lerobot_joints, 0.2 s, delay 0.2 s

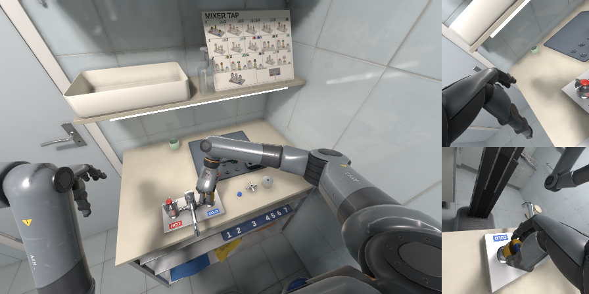R joints 54 41 -63 90 104 -83 -90, 479 -72 82, 0 0 -100, -78 62 0, 34, tips 16 20 123, 26 70 124, 6 71 124, -14 43 56. L joints 11 8 2 138 7 -112 7, 467 267 272, 0 0 -100, -100 0 0, 96, tips 17 13 122, 29 -106 123, 6 -107 125, -18 -107 121. Torso joints 761. Base. Camera 130 -22 682, 71 -19 -68, -26 -96 0
{"right_j1.pos": 54.1, "right_j2.pos": 41.4, "right_j3.pos": -62.9, "right_j4.pos": 89.5, "right_j5.pos": 104.1, "right_j6.pos": -83.2, "right_j7.pos": -90.4, "right_grip.pos": 36, "right_thumb_x.pos": 16.1, "right_thumb_y.pos": 19.9, "right_thumb_z.pos": 123.3, "right_index_x.pos": 25.6, "right_index_y.pos": 69.9, "right_index_z.pos": 124.4, "right_middle_x.pos": 5.6, "right_middle_y.pos": 71.1, "right_middle_z.pos": 124.3, "right_ring_x.pos": -13.6, "right_ring_y.pos": 42.8, "right_ring_z.pos": 56.2, "left_j1.pos": 10.7, "left_j2.pos": 7.8, "left_j3.pos": 1.7, "left_j4.pos": 138.4, "left_j5.pos": 6.7, "left_j6.pos": -111.6, "left_j7.pos": 7.2, "left_grip.pos": 100, "left_thumb_x.pos": 16.9, "left_thumb_y.pos": 12.7, "left_thumb_z.pos": 122.0, "left_index_x.pos": 29.1, "left_index_y.pos": -106.0, "left_index_z.pos": 123.5, "left_middle_x.pos": 5.6, "left_middle_y.pos": -106.9, "left_middle_z.pos": 124.6, "left_ring_x.pos": -18.0, "left_ring_y.pos": -107.0, "left_ring_z.pos": 121.0, "t1.pos": 761.0, "forward.pos": 0.0, "left.pos": 0.0, "turn_left.pos": 0.0}

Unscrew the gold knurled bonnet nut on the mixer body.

{"right_j1.pos": 52.6, "right_j2.pos": 43.1, "right_j3.pos": -62.0, "right_j4.pos": 91.8, "right_j5.pos": 103.5, "right_j6.pos": -79.7, "right_j7.pos": -85.2, "right_grip.pos": 41, "right_thumb_x.pos": 16.0, "right_thumb_y.pos": 17.0, "right_thumb_z.pos": 123.4, "right_index_x.pos": 25.8, "right_index_y.pos": 73.6, "right_index_z.pos": 124.6, "right_middle_x.pos": 5.6, "right_middle_y.pos": 74.8, "right_middle_z.pos": 124.5, "right_ring_x.pos": -13.5, "right_ring_y.pos": 41.3, "right_ring_z.pos": 56.2, "left_j1.pos": 10.6, "left_j2.pos": 7.8, "left_j3.pos": 1.7, "left_j4.pos": 138.4, "left_j5.pos": 6.6, "left_j6.pos": -111.6, "left_j7.pos": 7.2, "left_grip.pos": 100, "left_thumb_x.pos": 16.9, "left_thumb_y.pos": 12.7, "left_thumb_z.pos": 122.0, "left_index_x.pos": 29.1, "left_index_y.pos": -106.0, "left_index_z.pos": 123.5, "left_middle_x.pos": 5.6, "left_middle_y.pos": -106.9, "left_middle_z.pos": 124.6, "left_ring_x.pos": -18.0, "left_ring_y.pos": -107.0, "left_ring_z.pos": 121.0, "t1.pos": 761.0, "forward.pos": 0.0, "left.pos": 0.0, "turn_left.pos": 0.0}
